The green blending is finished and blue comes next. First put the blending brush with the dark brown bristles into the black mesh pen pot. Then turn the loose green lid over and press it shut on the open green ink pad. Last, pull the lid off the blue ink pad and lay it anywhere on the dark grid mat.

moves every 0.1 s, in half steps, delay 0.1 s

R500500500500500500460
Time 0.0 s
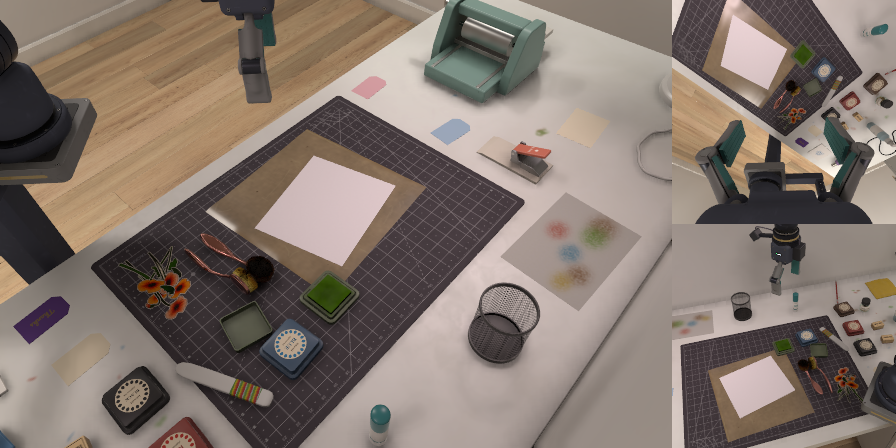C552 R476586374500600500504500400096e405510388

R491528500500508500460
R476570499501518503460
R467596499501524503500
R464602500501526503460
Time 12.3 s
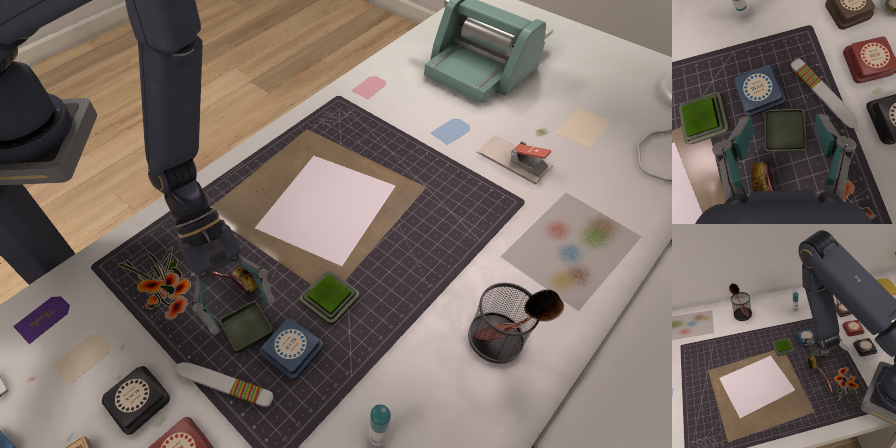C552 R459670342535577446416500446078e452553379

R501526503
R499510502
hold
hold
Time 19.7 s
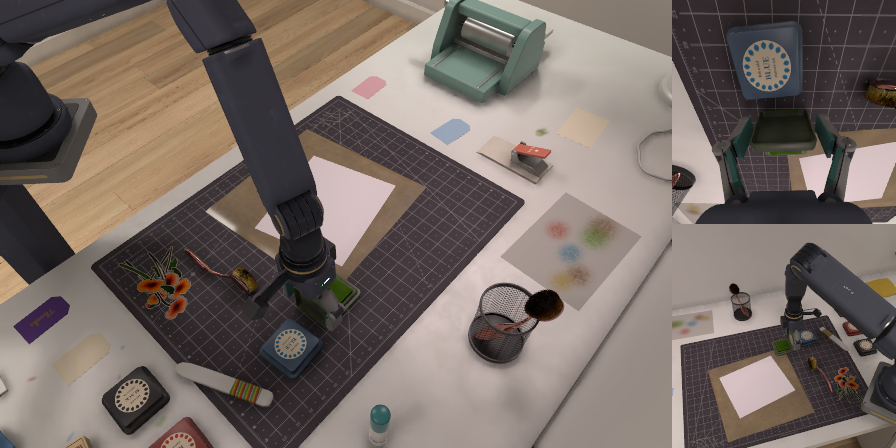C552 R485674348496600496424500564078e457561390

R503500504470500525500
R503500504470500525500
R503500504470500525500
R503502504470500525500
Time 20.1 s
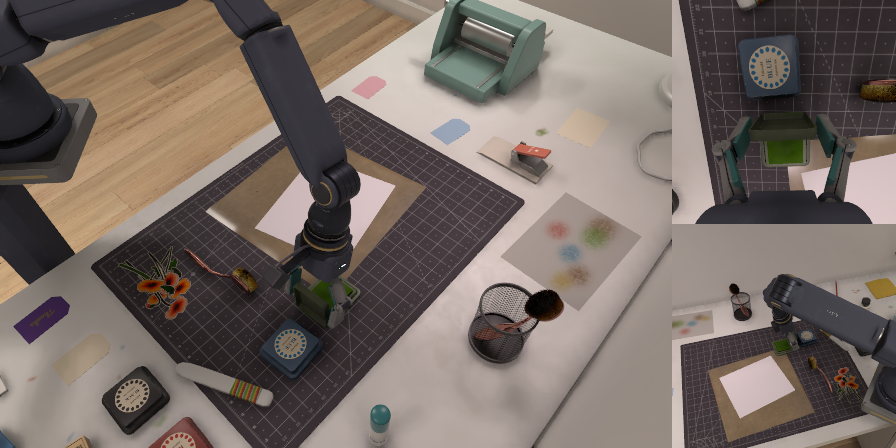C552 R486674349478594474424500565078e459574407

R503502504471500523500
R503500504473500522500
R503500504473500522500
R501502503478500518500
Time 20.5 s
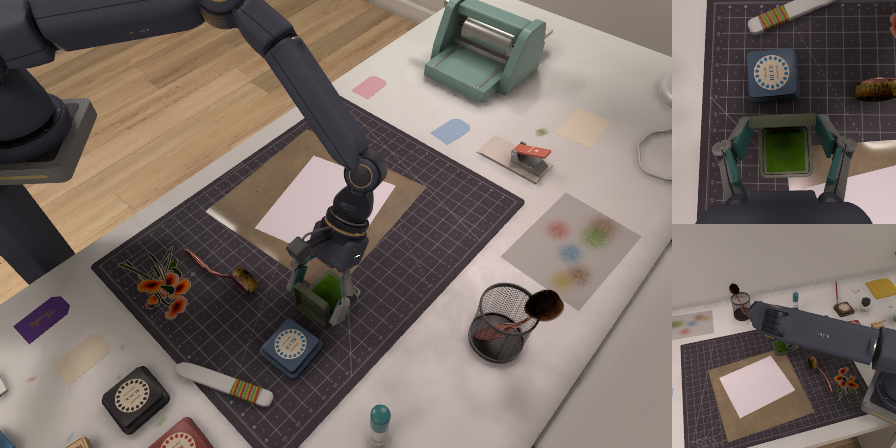C552 R486674350464583457424500565078e459584413

R500502500488500510500
hold
hold
hold
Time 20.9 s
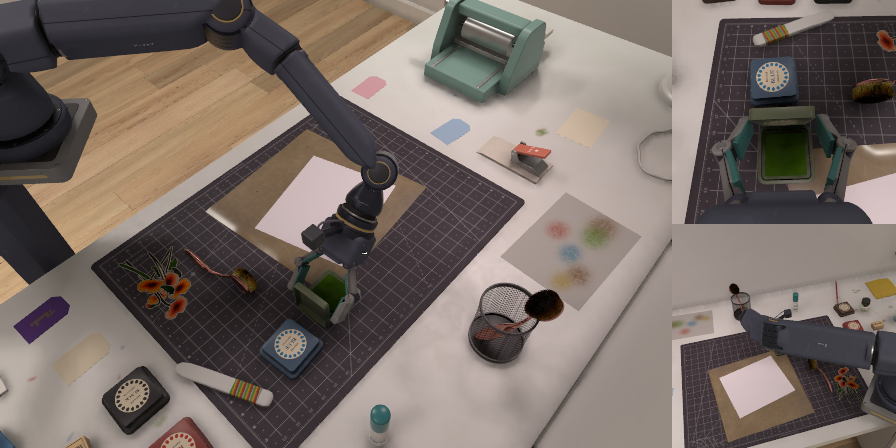C552 R486674350457574449424500564078e458592414

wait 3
R502500501499500502500
R504498502497500501476
R502498501497500501500
hold
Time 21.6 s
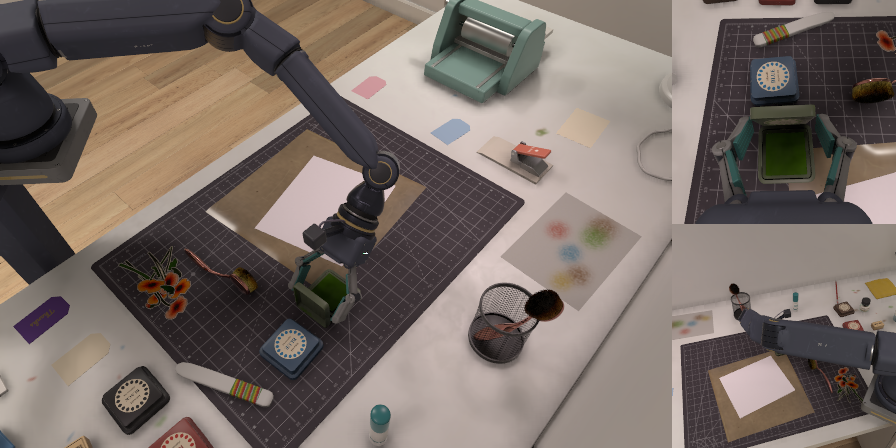C552 R487674350457574448424500565078e458592414

hold
hold
hold
hold
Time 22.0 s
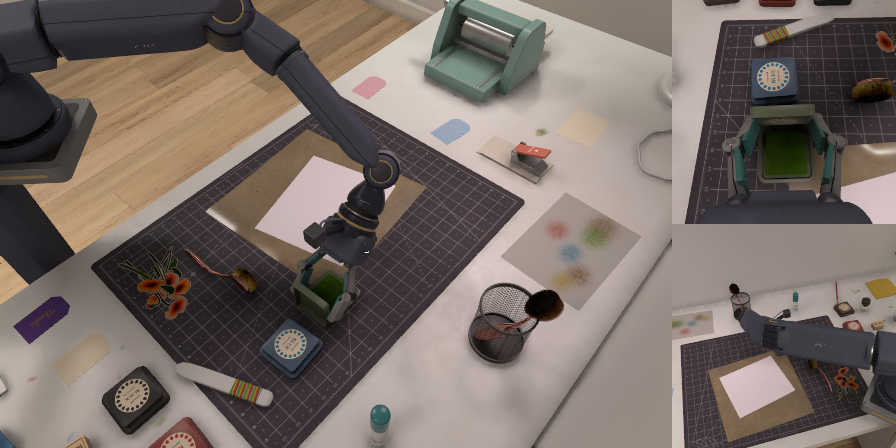C552 R487674350457573448424501564064e458592414

hold
hold
hold
R498496499
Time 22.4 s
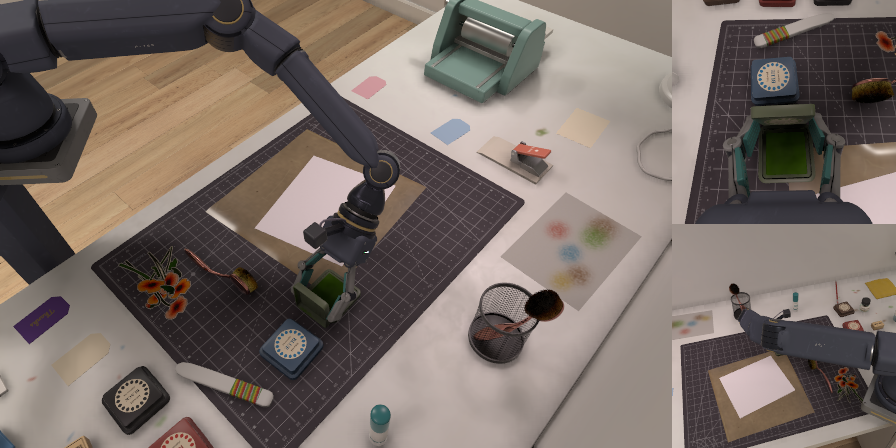C552 R487674350457573448424501564063e458592415

R494468495504500497500
R492442489510500494500
R495452493519500485500
R496478498524500478500
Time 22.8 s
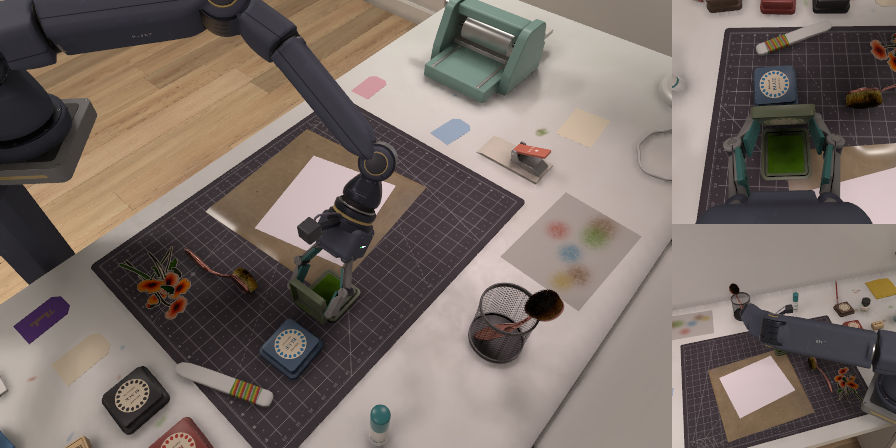C552 R486667349459576451423500564063e458585415

R499492502527500478500
R502496501529500477500
R502496501529500477500
R502496501529500477500
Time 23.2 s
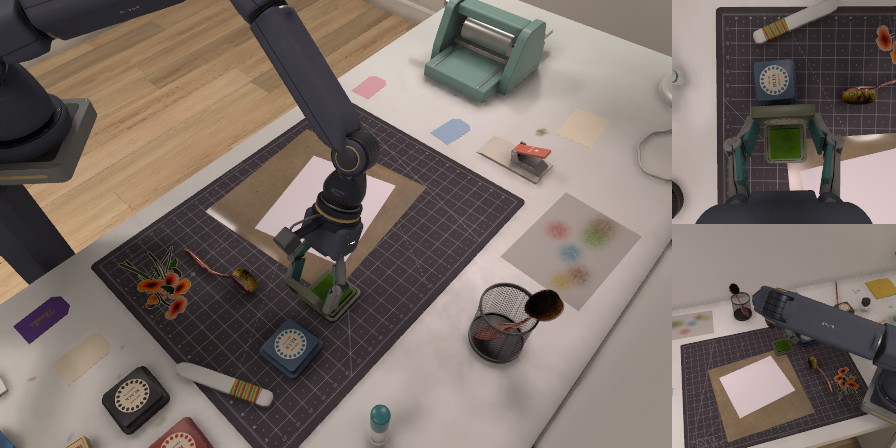C552 R485664349473591467423500564063e457569410

R499498502529500477500
R500500500529502477500
R500500500529502477500
R500500500530500475500
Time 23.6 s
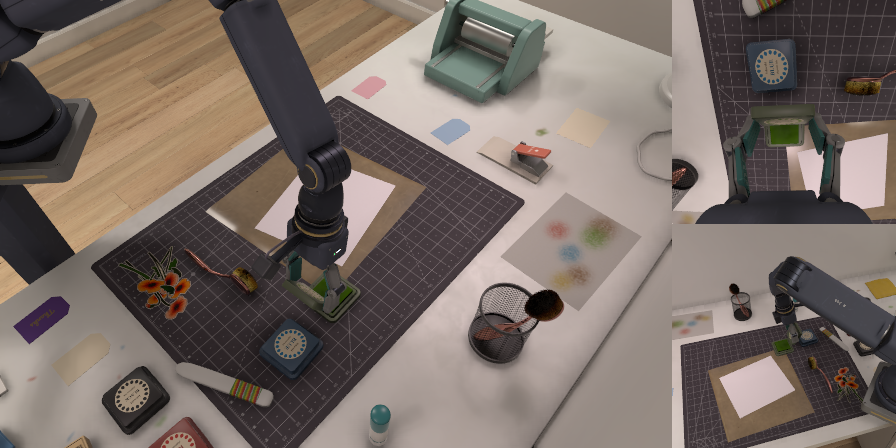C552 R486664349490599488424500564063e455557397

R498500499529500474500
R498502499528500476500
R498504499529500477500e475486416
R499504497529500477500
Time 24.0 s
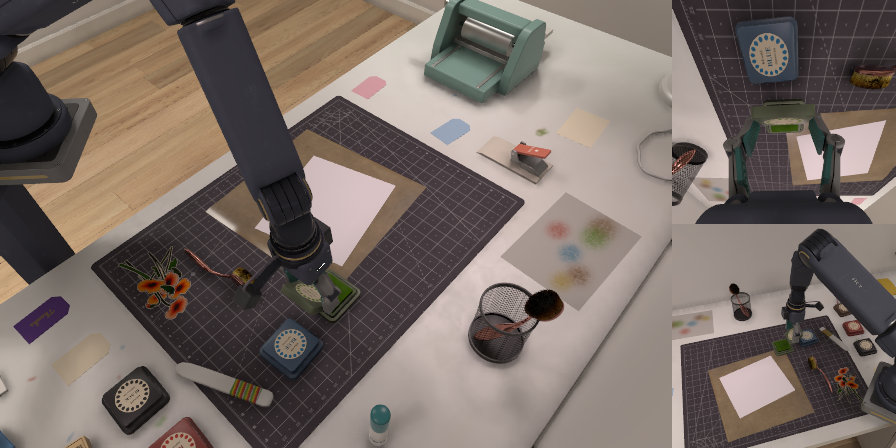C552 R485664349511599512424500565063e449548374

R497504496529500477500
R497504496530500475500
R496506498530500475500
R496508498528500476500
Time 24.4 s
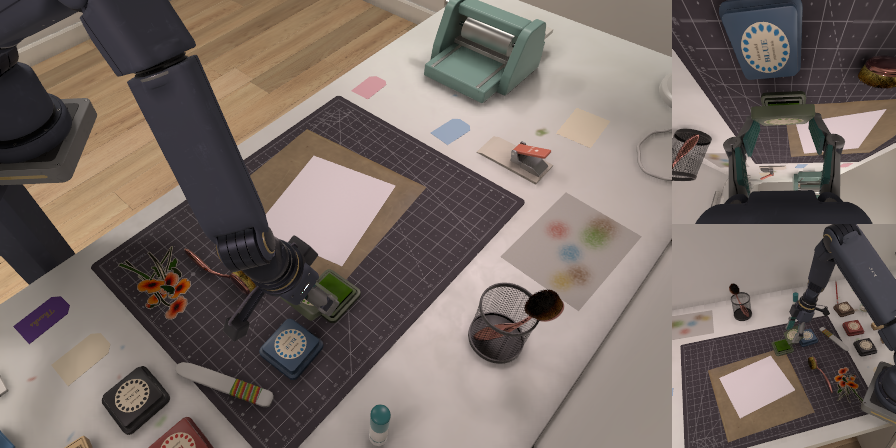C552 R485665348526591531424500565063e444549360

R497508496528500476500
R496508496529500477500
R496508496528500476500
R497508496524500478500
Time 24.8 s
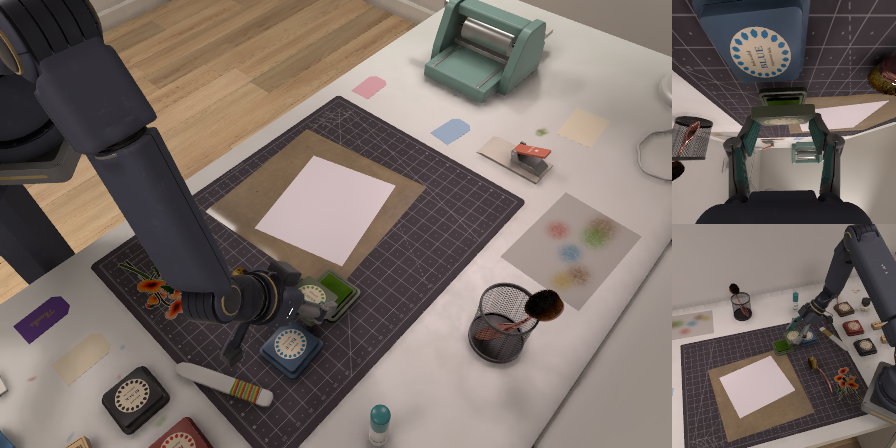C552 R484667348541576550424500564063e438556344

R499506497516500486500
R498502499507500495500
R498500499503500499500
hold
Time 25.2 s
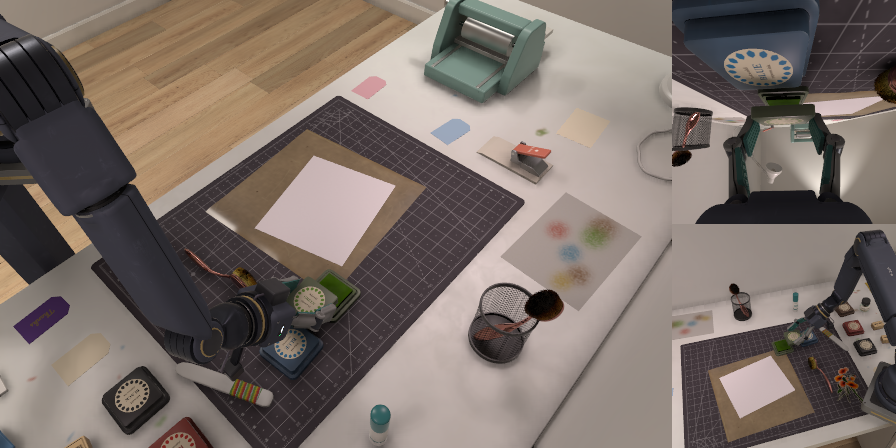C552 R484668347549565558423500564063e434563337

R500502500
hold
hold
hold
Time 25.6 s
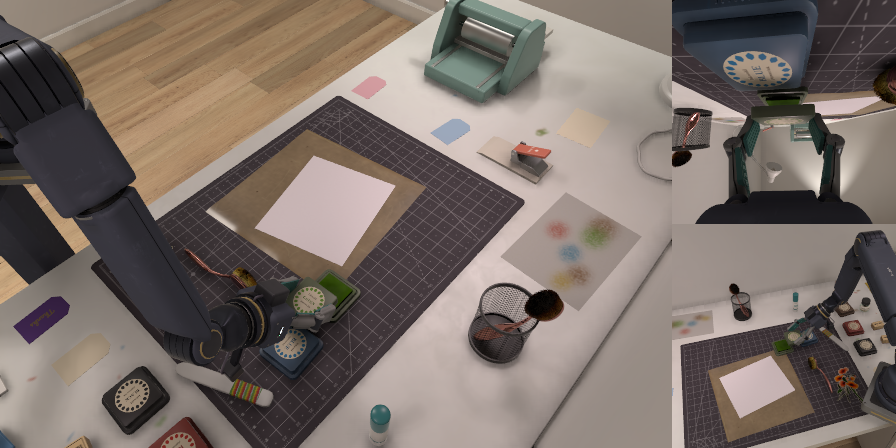C552 R484668347549564559423500564063e434564336

R514506516499500502500
R530512535496500503500
R535514542496500503500
R531512537496502503500
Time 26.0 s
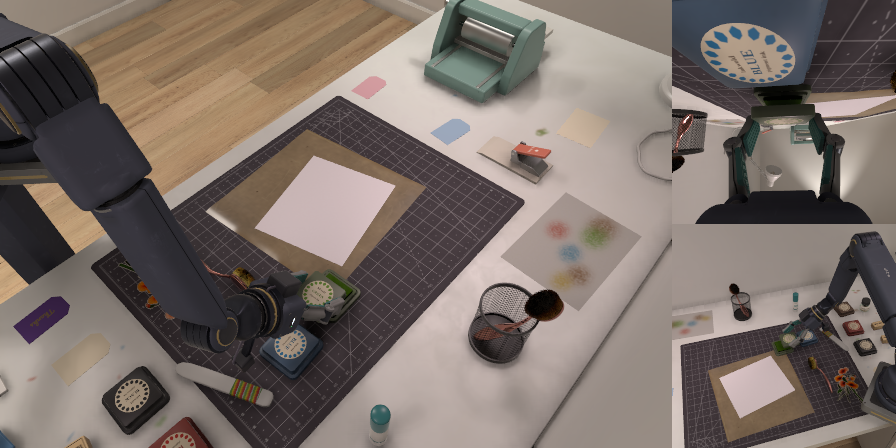C552 R488670352548566558423500564063e436564338

R519512520
R505514507
R502514501
R500516500
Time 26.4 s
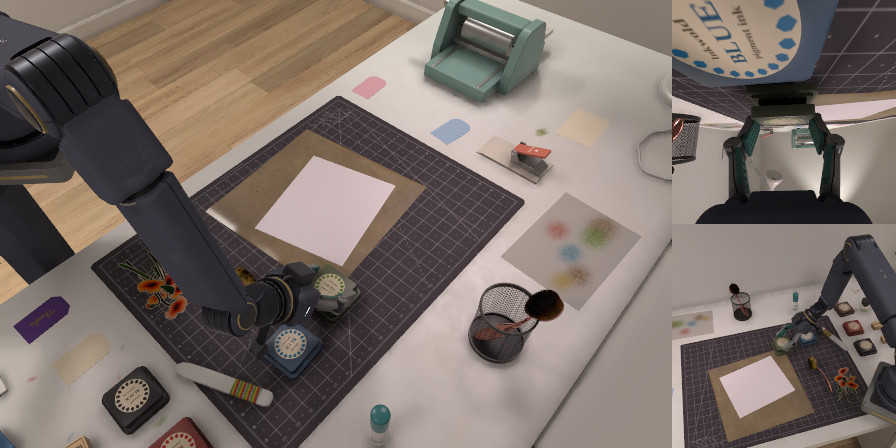C552 R491673356548567557424500565063e439566341

R500514500
R500514500
R498514499
R498516499
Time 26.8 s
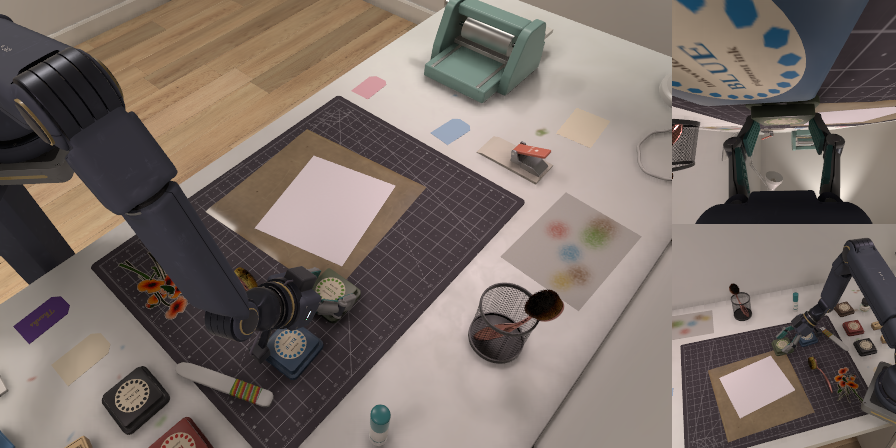C552 R491675356548567557424500565063e440569340

hold
R498512499497500501500
R498506499
R498496499
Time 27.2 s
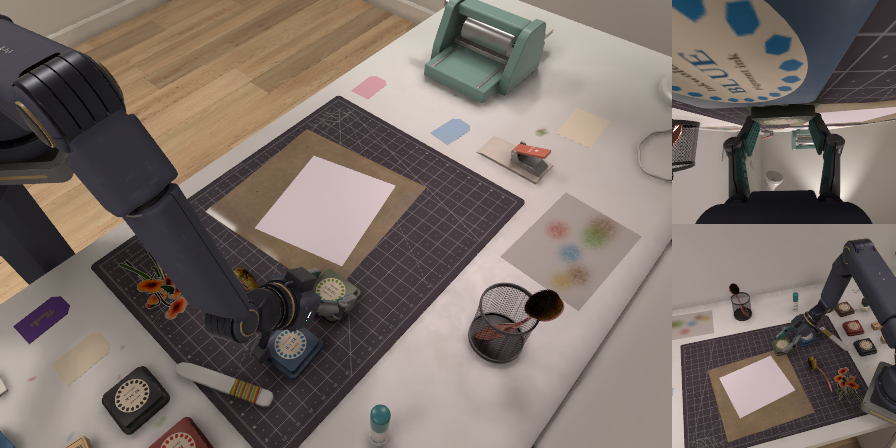C552 R491675356548566557424500565063e440569340

R498488499
R500484500
R500490500
hold
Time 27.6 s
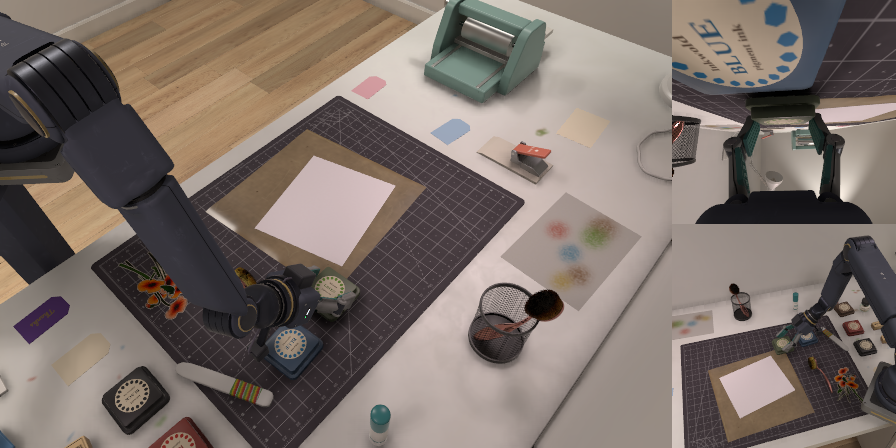C552 R491673356548567556424500565063e439567341

hold
R500506500
R500512500
R500510500
R500506500500500500517
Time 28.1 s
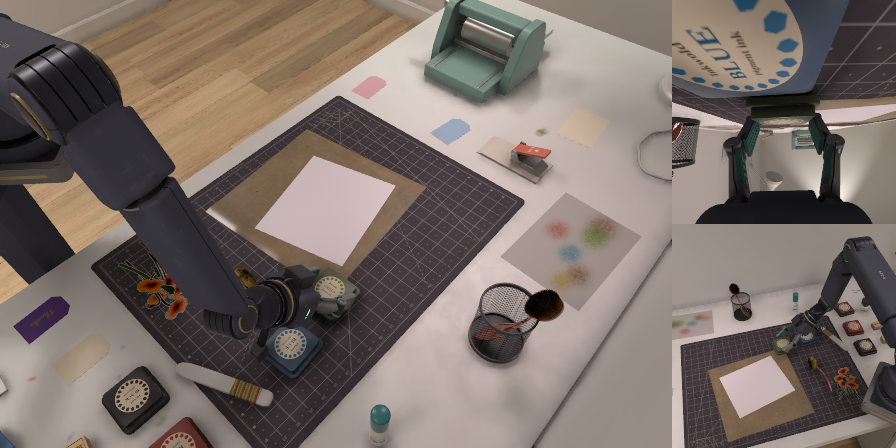C552 R491674356548567557424500565063e439568341

R500504500
hold
hold
hold
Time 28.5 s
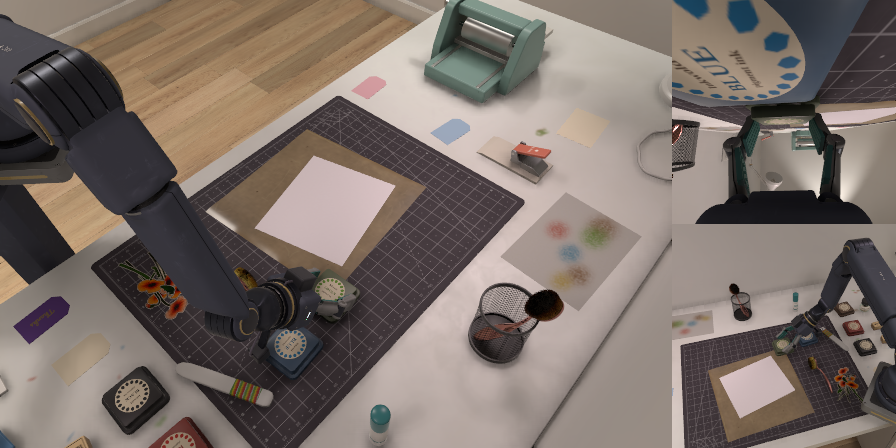C552 R491675356548567557424500565066e439569340

hold
R498496499499500502500
R495474493493500505500
R492454485486498511500
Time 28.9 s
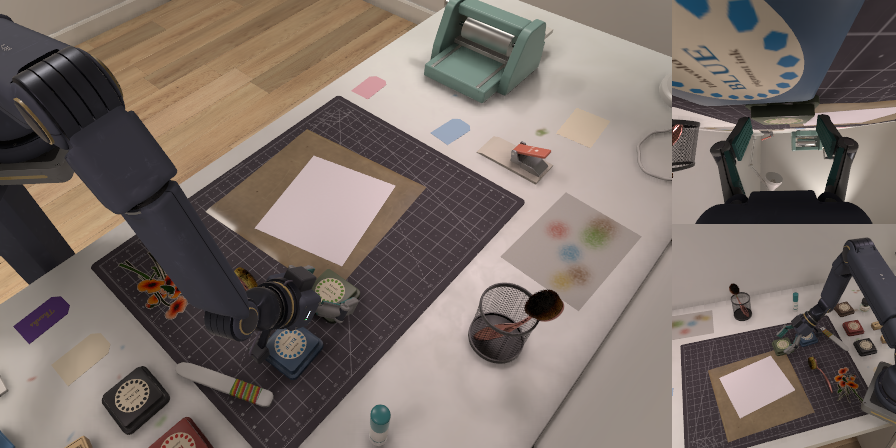C552 R491675356548567556424500565080e440568341

R487464476479498516500
R481488471474498521500
R480500468472498524500
R480502468470498525492
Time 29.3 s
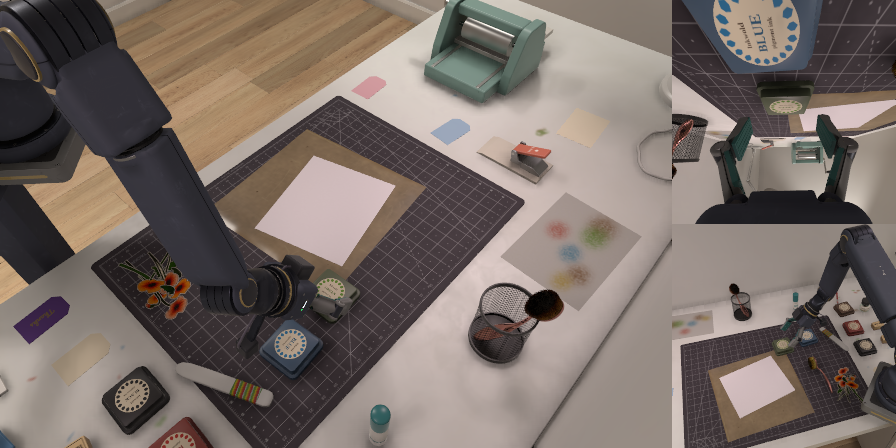C552 R488668351539580546423501564080e441556348

R480502468470496525500
R478502467470496525500
R479502465470498525500
R481502466471498523500
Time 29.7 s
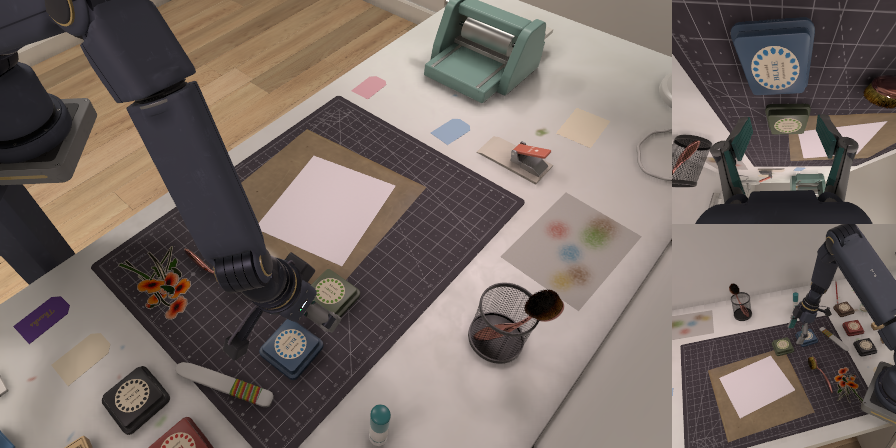C552 R484669344522594527422500562080e446552360

R482502469471498522500
R483502471474498521500
R489500481482498513500
R495500493490500506500
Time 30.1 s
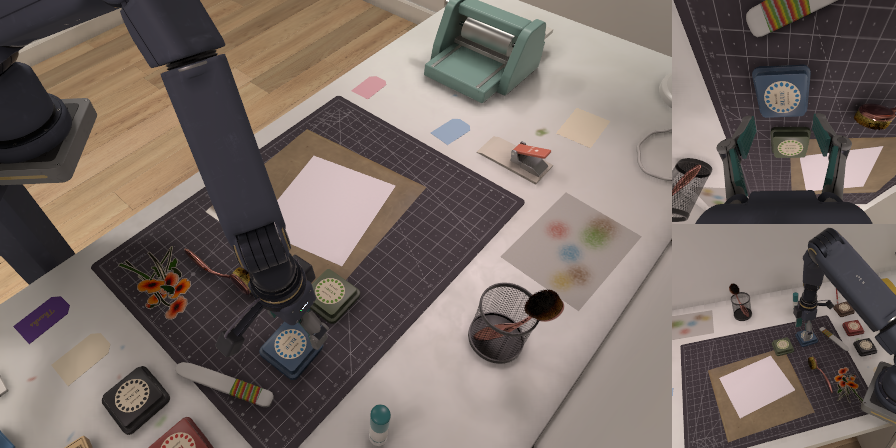C552 R480669337505600507421500561072e451554372

R497500496496500503500
hold
R500500500
hold
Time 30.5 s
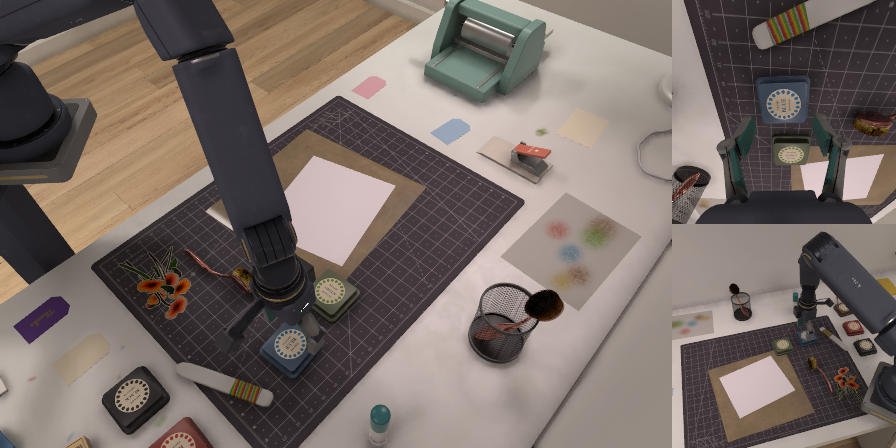C552 R479669336502600503420500561072e452554374

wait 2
R500524500
R498544499
R497540501
R500524500
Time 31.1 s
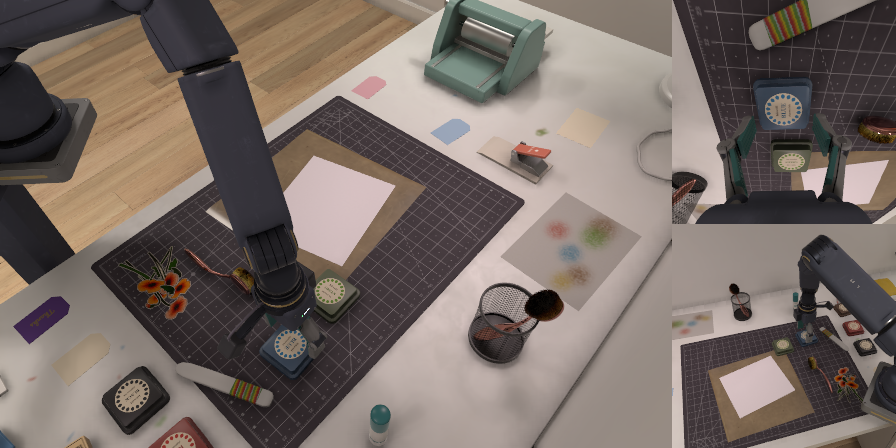C552 R479675336502600503420500561072e453559372

R500510500
hold
hold
R500500500500500500478
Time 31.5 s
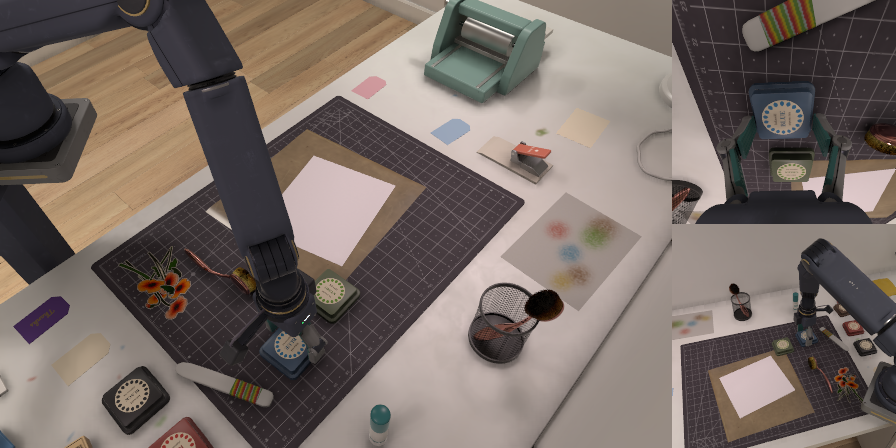C552 R479677336502600503420500561072e454560372

hold
hold
hold
hold
hold
